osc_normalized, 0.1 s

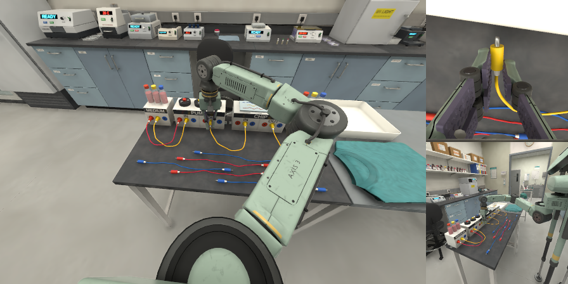R 748 65 77, 0 0 -100, 13 -99 0, 12. Base. Head 5 47. Camera 235 7 509, 68 6 -73, 9 -100 0

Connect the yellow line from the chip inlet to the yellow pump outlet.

[0.009, -0.005, -0.018, 0.001, 0.009, -0.051, 0.99, 0.000, 0.000, 0.000, 0.000, 0.000]
